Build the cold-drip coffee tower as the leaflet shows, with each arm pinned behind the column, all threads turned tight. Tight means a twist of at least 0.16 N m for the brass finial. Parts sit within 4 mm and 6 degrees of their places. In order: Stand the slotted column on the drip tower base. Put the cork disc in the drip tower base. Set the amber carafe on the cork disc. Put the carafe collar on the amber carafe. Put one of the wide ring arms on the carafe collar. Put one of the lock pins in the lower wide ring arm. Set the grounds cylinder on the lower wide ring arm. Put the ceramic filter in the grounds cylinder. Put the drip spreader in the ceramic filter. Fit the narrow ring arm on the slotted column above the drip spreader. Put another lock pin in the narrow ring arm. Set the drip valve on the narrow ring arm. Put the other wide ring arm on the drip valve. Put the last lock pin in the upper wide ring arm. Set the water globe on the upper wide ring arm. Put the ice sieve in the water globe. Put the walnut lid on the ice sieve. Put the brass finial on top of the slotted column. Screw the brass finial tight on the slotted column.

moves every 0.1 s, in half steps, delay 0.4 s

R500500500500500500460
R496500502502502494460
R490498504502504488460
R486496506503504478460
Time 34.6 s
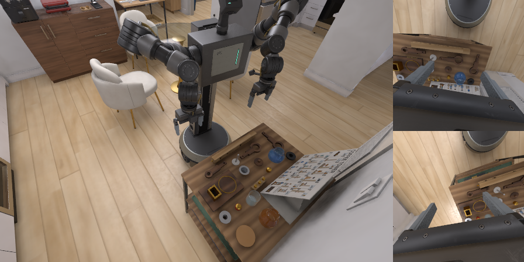C550 R492662389500600500587500550110e443572421 L583658434500600500587500550110e606557490

R484498510505504470463
R490500512507504464500
R496502514507502462500
R504500514507500462500
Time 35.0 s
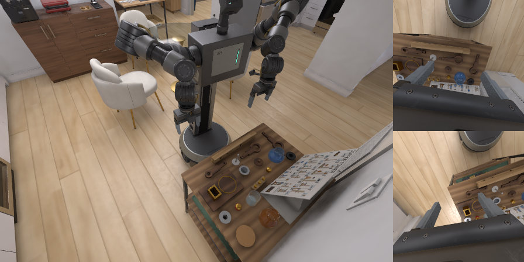C550 R491662389505600501588495548082e439574422 L583659434500600500587500550110e606557490

R510500514507498462500
R516500512507496462500
R520498511507494460500
R524496511505494460500
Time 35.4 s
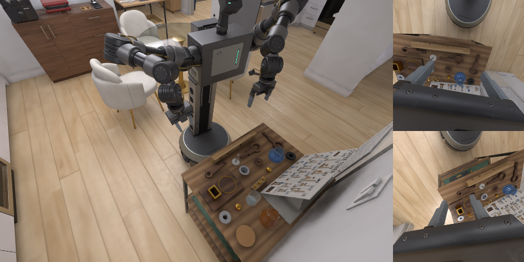C550 R490662392531595505584471546052e422586427 L583658434500600500587500550110e606557490

R526494511505492460500
R528490511503490460500
R528488509503490462500
R530486509503490462500
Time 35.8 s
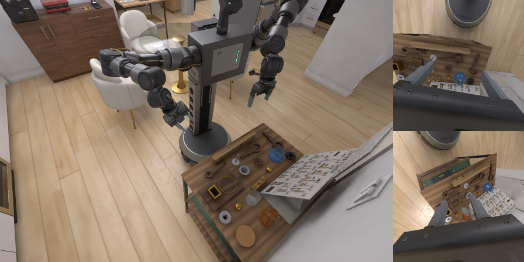C550 R493662394555583511571447546052e410603431 L583658434500600500587500550110e606557490

R528484507501490462500
R526482505501490460500
R526480505501490460500
R522480503501490460500
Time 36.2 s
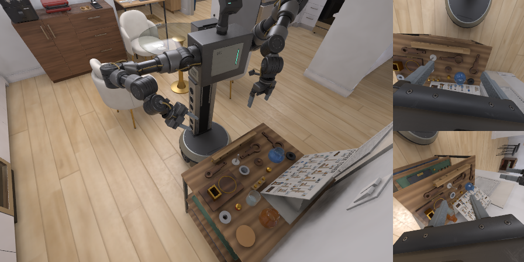C550 R498660396574565517551429548052e404620433 L583658434500600500587500550110e606557490

R520478501499488460500
R516476500499488460500e500518504
R512476498499490462500
R508480496499490462500
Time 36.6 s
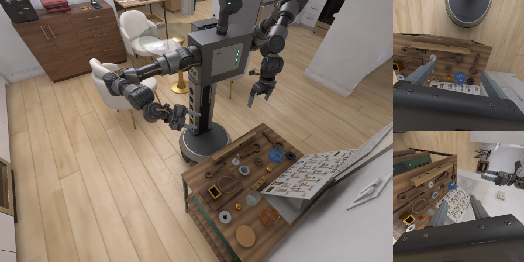C550 R504656397588542524526418551052e403632435 L583658434500600500587500550110e606557490

R504480492499490462500
R498484488499486462500
R496488488501482462500
R500496492501478470500
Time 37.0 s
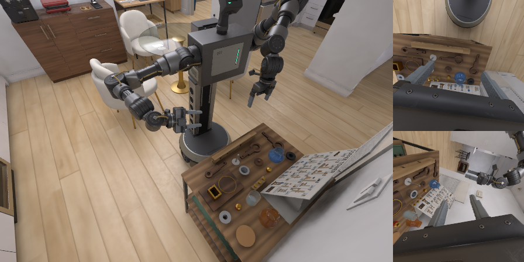C550 R507652397594517531499415552052e403636435 L583658434500600500587500550110e606557490

R506502500501474482500
R516506508498472494500
R527508517494474504500
R539516523484476508500
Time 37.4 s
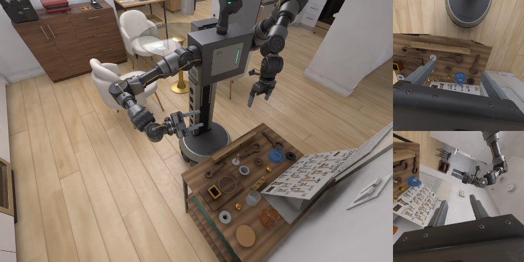C550 R506649395591493541471419550052e406645433 L583658434500600500587500550110e606557490

R551524528476478509500
R561534528468482507500
R567542526464486507500
R571550522460488507500
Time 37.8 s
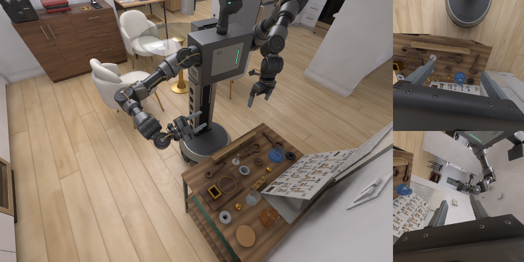C550 R509650396583489555459421545052e415648423 L583659434500600500587500550110e606557490

R571556520460488507500
R571564516460490509500
R570568514462490511500
R568572514462490511500
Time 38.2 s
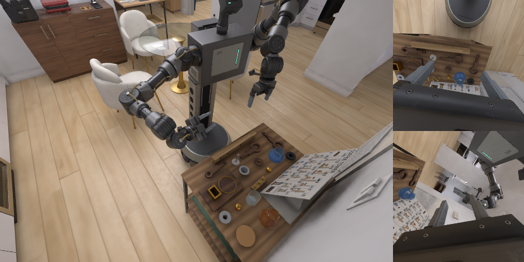C550 R522658402574508567456430557052e425642413 L583658434500600500587500550110e606557490

R564574514462490513500
R561576516462490515500
R557576516464490517500
R555576516464488517500e567496476
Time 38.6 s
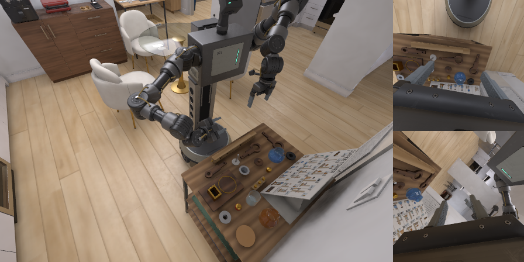C550 R536671406568530567455445570052e437641405 L583658434500600500587500550110e606557490

R551576516464488517500e567494478
R549576519464490517500
R547574521465490519500
R545572521465488519500
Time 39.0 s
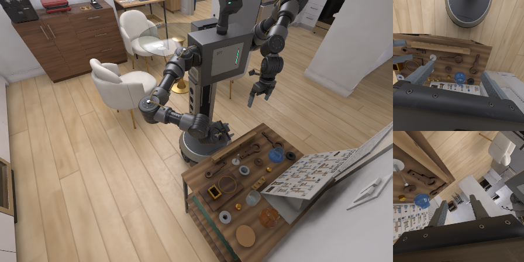C550 R549686409558553561454459579052e450641399 L583658434500600500587500550110e606557490

R543568521464488517500
R541566523464488515500
R539562523464488515500
R537554523466490513500
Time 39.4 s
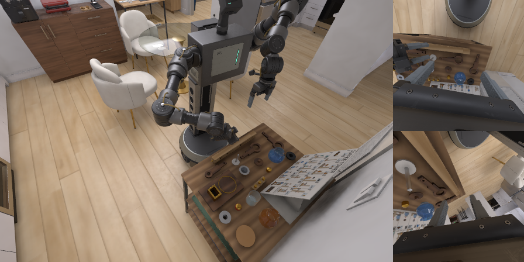C550 R558702413546573550451474583052e464641395 L583658434500600500587500550110e606557490

R533544521470490509500
R527532517476492507500
R518524513482494505500
R510514508488496502500
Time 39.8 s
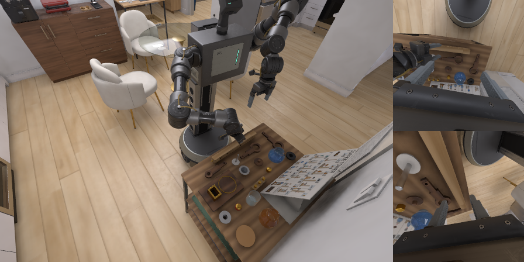C550 R566715417533588534446489583052e481643394 L583658434500600500587500550110e606557490

R504506504
hold
hold
hold
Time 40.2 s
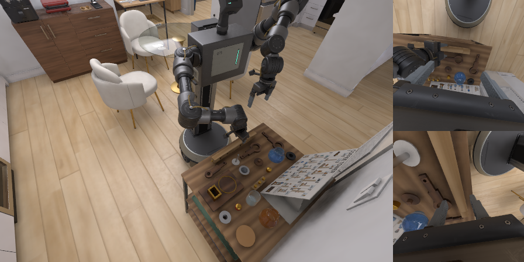C550 R571721420528594521442499581052e493644395 L583658434500600500587500550110e606557490

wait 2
R498518502500502502500
R498534502
R500542502e502518504
R500536500502500500500
R500534500
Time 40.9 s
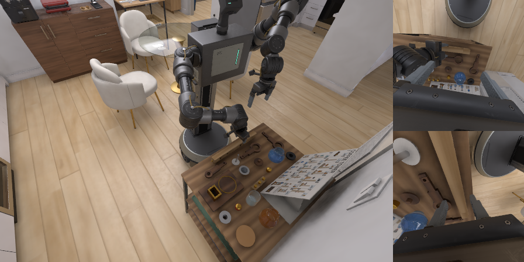C550 R572722421528594520441500581052e494644395 L583658434500600500587500550110e606557490

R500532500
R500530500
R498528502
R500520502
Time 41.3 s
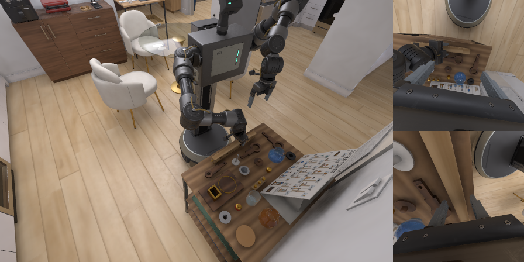C550 R572730421527594521442499581052e495648396 L583658434500600500587500550110e606557490

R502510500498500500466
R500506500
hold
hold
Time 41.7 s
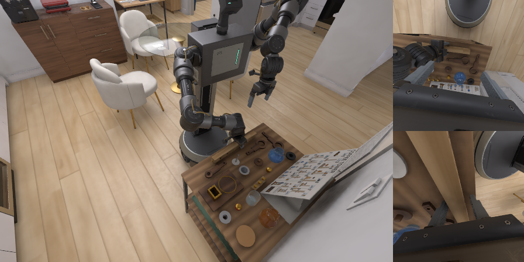C550 R571736421527594521442499581052e495652397 L583659434500600500587500550110e606557490

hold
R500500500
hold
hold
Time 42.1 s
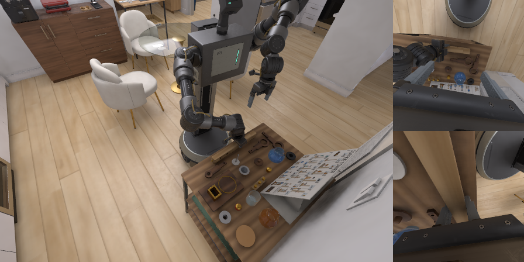C550 R572737421527594520442500581030e495653397 L583658434500600500587500550110e606557490

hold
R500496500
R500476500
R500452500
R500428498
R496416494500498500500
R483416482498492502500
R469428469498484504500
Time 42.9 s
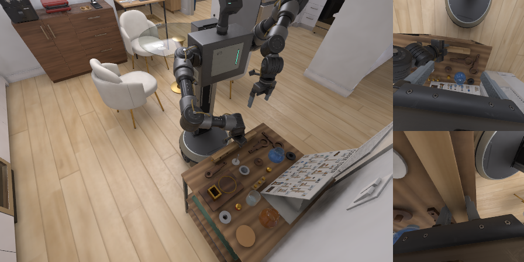C550 R572734421527594520442499581030e495652397 L583659434500600500587500550110e606557490

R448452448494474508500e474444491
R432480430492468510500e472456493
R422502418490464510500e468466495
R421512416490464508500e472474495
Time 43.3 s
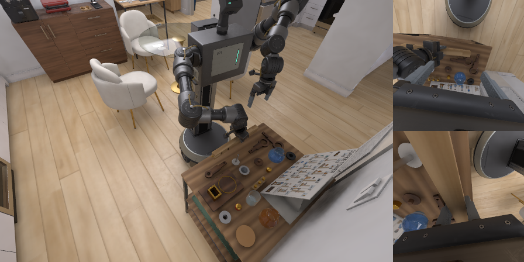C550 R570721419527594520440500580030e493643395 L583658434500600500587500550110e606557490

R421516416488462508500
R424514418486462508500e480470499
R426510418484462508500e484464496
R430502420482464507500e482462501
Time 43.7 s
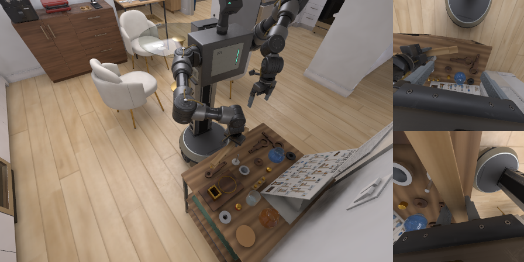C550 R558715407517596521425499566030e487634393 L583658434500600500587500550110e606557490

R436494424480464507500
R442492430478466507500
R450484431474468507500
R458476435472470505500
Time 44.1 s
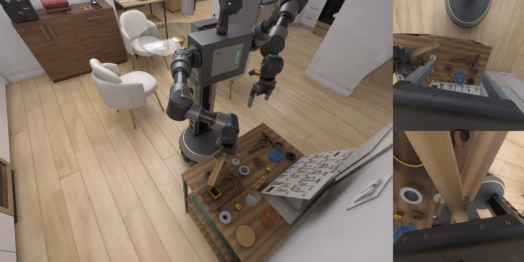C550 R541718387506599515408499540030e482628393 L583659434500600500587500550110e606557490

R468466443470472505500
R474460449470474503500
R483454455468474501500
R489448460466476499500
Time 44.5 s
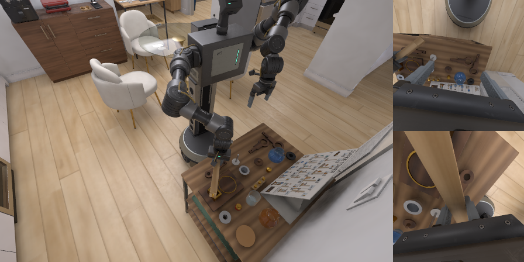C550 R529716373500600500401500517030e478623393 L583659434500600500587500550110e606557490

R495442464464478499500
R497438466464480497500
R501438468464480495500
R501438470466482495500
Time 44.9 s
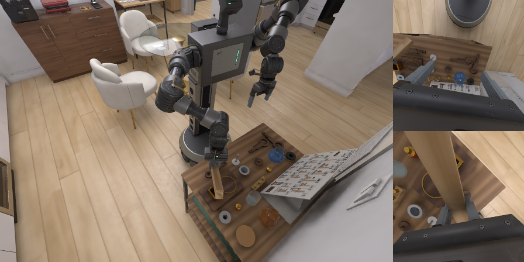C550 R525709362501598479400500498030e473617394 L583659434500600500587500550110e606557490

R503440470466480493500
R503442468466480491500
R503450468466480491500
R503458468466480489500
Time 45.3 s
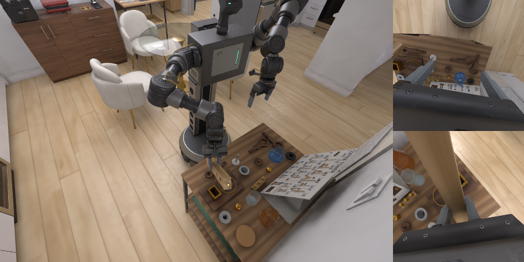C550 R524697355508589456401500483030e465612395 L583659434500600500587500550110e606557490

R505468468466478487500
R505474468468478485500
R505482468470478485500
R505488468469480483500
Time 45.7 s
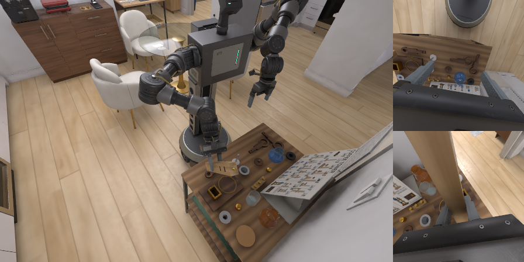C550 R525687350518578440404500471030e455611398 L583659434500600500587500550110e606557490

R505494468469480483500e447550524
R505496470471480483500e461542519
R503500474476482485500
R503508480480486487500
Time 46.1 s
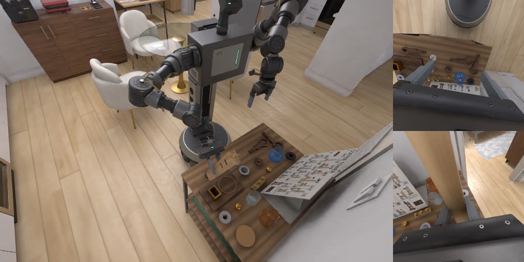C550 R526682342536558427411500455030e442618402 L583659434500600500587500550110e606557490

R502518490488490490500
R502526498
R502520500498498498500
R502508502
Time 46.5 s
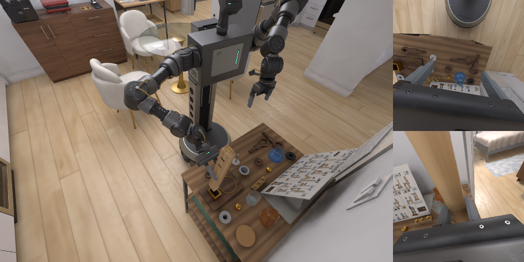C550 R527682336551539423417500445030e434626405 L583659434500600500587500550110e606557490

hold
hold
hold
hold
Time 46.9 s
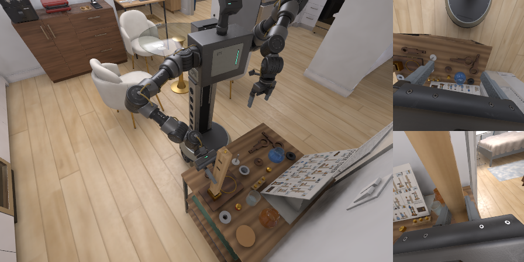C550 R527686335555534424419500442030e434631405 L583659434500600500587500550110e606557490

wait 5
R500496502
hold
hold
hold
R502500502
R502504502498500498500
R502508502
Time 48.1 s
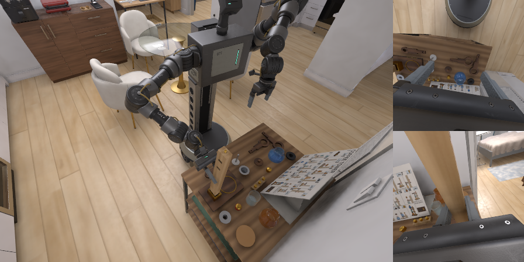C550 R527686335555535424419500442030e434632405 L583659434500600500587500550110e606557490

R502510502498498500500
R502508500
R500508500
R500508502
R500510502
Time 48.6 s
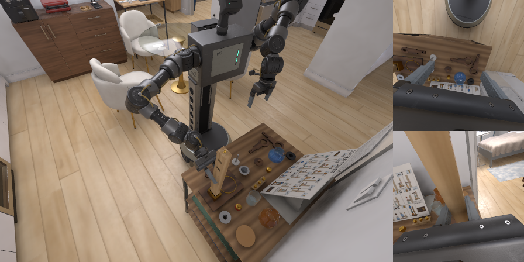C550 R528687335555534423419501442030e435633405 L583659434500600500587500550110e606557490

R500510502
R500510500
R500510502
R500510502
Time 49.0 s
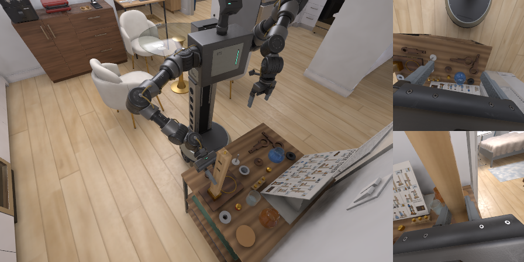C550 R528689335555533424419500441030e435634405 L583658434500600500587500550110e606557490

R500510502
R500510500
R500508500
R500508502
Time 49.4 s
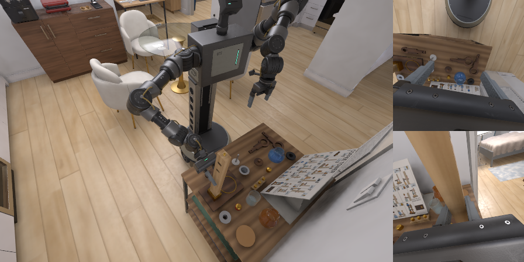C550 R528692335555533424419500441030e436635405 L583659434500600500587500550110e606557490

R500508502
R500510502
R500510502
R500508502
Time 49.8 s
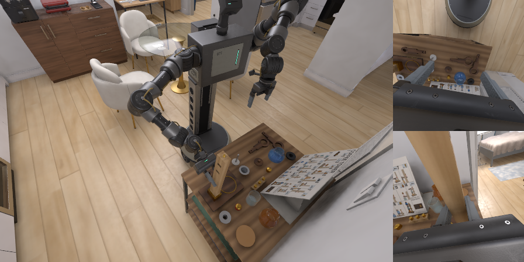C550 R528694335556534424419500441030e437636404 L583659434500600500587500550110e606557490

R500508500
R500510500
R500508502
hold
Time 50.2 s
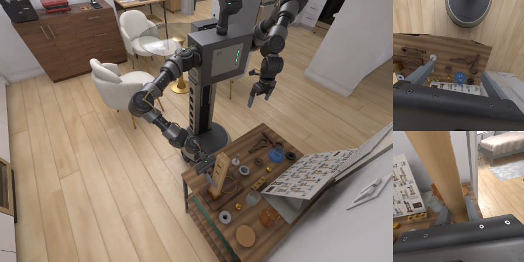C550 R528697335555533424419500441030e437638404 L583659434500600500587500550110e606557490

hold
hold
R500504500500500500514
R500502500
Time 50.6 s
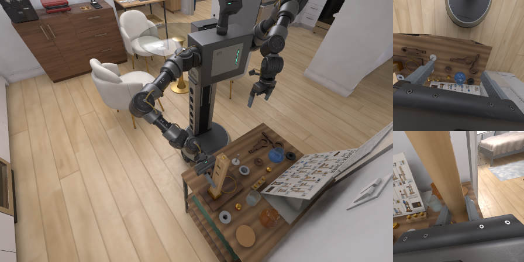C550 R528698335555533424419500441030e438639404 L583658434500600500587500550110e606557490

hold
hold
hold
hold
hold
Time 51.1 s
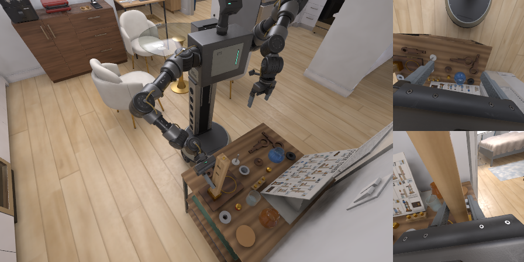C550 R528698335555533424419500441044e438639404 L583659434500600500587500550110e606557490

hold
hold
hold
R489492520e484488508
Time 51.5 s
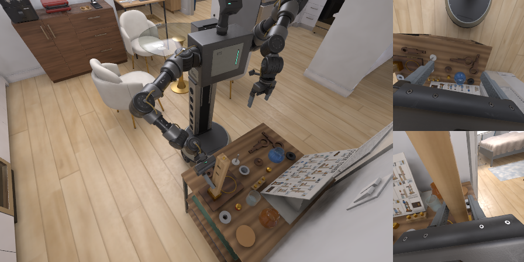C550 R528698335555533424419500441044e438639404 L583658434500600500587500550110e606557490

R473482539
R460476555502500500500
R452478557502498502500
R439490534502490502500
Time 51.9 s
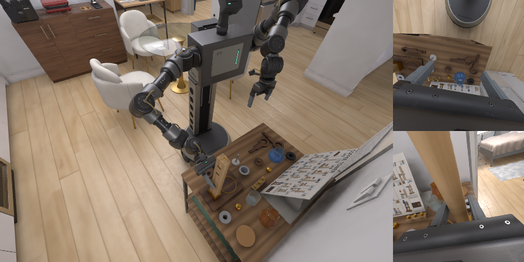C550 R528698335555533424419500441044e438639404 L583658434500600500587500550110e606557490

R424502504500484500500
R406500487496488496500
R395488481492496492500
R407484467494506494500
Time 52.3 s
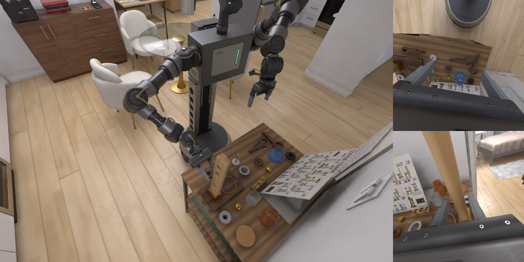C550 R522695343555534424419500441044e428636409 L583659434500600500587500550110e606557490

R431490452498510500500
R462496447504510504500
R485502454506510504500
R497504472504506504500
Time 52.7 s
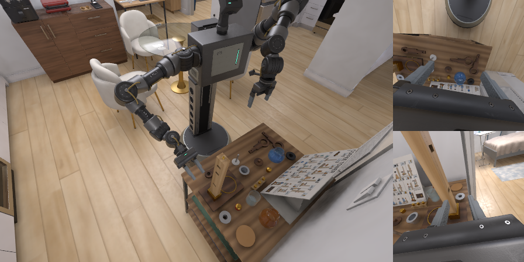C550 R503693343561531427424500435044e416635420 L583659434500600500587500550110e606557490

hold
R498498500
hold
hold
